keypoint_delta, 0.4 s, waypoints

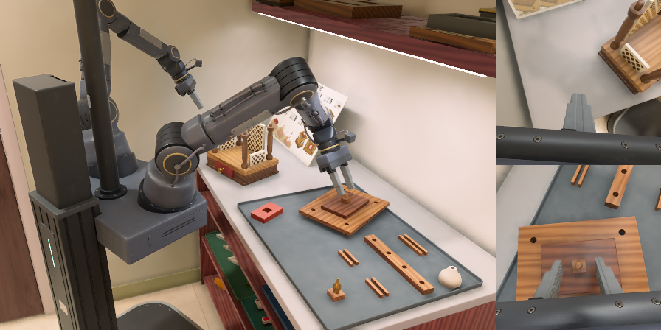R 301 619 1162, 38 86 -36, -68 0 -73, 45. L -185 520 1666, 50 86 2, -4 4 -100, 0. Base. Camera 707, 0 42 91, 100 -1 0

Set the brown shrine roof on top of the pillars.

R500528500500501500500500499 L499500500 B500500500
